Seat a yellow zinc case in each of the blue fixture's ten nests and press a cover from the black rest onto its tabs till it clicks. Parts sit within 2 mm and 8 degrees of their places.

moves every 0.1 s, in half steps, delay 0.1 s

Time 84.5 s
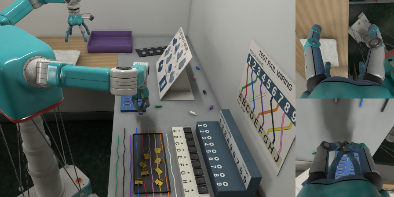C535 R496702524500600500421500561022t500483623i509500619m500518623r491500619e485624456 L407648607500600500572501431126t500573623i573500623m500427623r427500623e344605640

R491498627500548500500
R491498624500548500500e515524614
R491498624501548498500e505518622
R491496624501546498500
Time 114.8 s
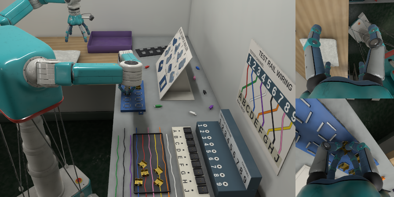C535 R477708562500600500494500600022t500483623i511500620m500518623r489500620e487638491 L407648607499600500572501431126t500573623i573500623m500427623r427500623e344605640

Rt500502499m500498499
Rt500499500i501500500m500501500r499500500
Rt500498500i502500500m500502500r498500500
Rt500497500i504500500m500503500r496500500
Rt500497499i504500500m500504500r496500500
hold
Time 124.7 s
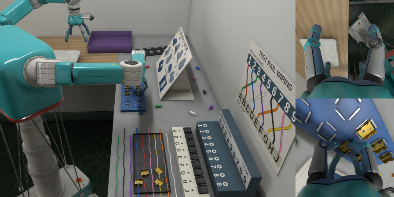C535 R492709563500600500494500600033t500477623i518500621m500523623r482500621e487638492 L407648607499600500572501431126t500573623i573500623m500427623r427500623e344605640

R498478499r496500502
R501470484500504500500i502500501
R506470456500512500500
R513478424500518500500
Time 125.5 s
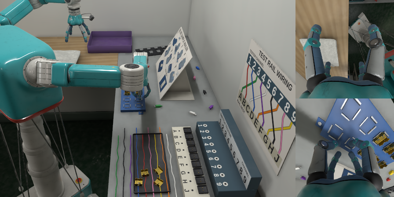C535 R497703538501600500513500599033t500477623i522500623m500523623r478500623e487629465 L407648607499600500572501431126t500573623i573500623m500427623r427500623e344605640

R518498377499526502500
R518498377500526500500
R518496377500526500500
R518496377500526500500
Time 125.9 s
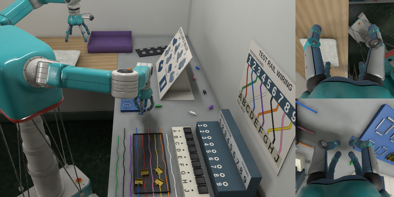C535 R501703511500600500532500595033t500477623i522500623m500523623r478500623e480622443 L407648607499600500572501431126t500573623i573500623m500427623r427500623e344605640

R520498378500528500500
R520498378500528500500
R518496377500526500500
R518496377500526500500
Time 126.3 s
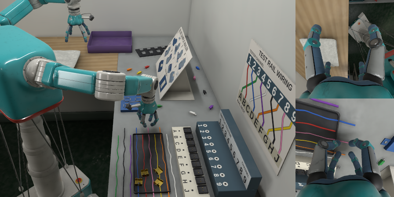C535 R506703484500600500551500586033t500477623i522500623m500523623r478500623e469612429 L407648607499600500572501431126t500573623i573500623m500427623r427500623e344605640

R520498378500526500500
R521498376500526500500
R519498375500524500500
R517496381500524500500
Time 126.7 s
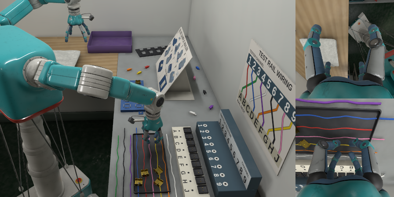C535 R511703456500600500567500574033t500477623i522500623m500523623r478500623e461605423 L407648607499600500572501431126t500573623i573500623m500427623r427500623e344605640

R516498390500522500500
R515504406500520500500
R513512427498516499500
R507516454498510499500
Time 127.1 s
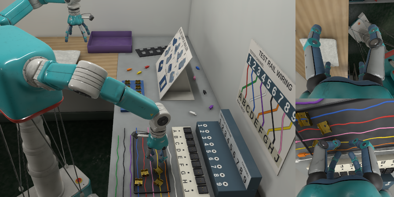C535 R515704434500600501579500562033t500477623i522500623m500523623r478500623e460605422 L407648607500600500572501431126t500573623i573500623m500427623r427500623e344605640

R502516479
R499512494500502500500
hold
hold
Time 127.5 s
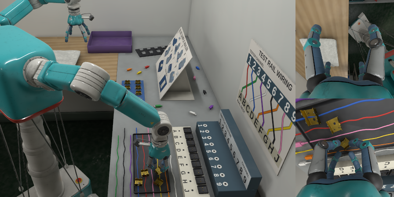C535 R516707430500600500581500559033t500477623i522500623m500523623r478500623e461606423 L407648607500600500572501431126t500573623i573500623m500427623r427500623e344605640

hold
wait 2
R500512500500498500500
R498522499500496500500
R498520499
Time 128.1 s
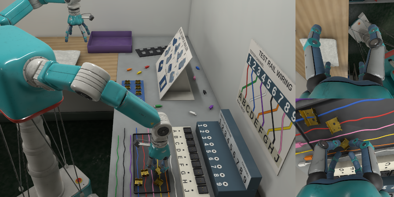C535 R516709430500600500580500560033t500477623i522500623m500523623r478500623e462607423 L407648607500600500572501431126t500573623i573500623m500427623r427500623e344605640

R500512500
hold
hold
R499498497
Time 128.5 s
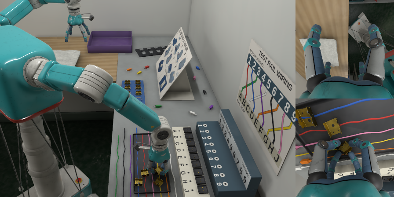C535 R516712430500600500580500560033t500477623i522500623m500523623r478500623e463608423 L407648607500600500572501431126t500573623i573500623m500427623r427500623e344605640

hold
Rt500504500i497500500m500496500r504500500
Rt500505500i496500500r505500500
Rt500505500i496500500m500496500r505500500
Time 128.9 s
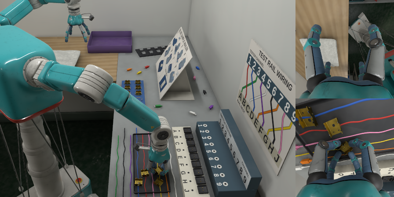C535 R516712429500600500580500560027t500480623i520500623m500521623r480500623e463608423 L407648607499600500572501431126t500573623i573500623m500427623r427500623e344605640

Rt500505500i496500500m500495500r505500500
Rt500501500i499500500m500499500r501500500
Rt500504498i496500498m500494497r505500497
R500496500t500506497i493500497m500492496r507500496
R500484500i494500497
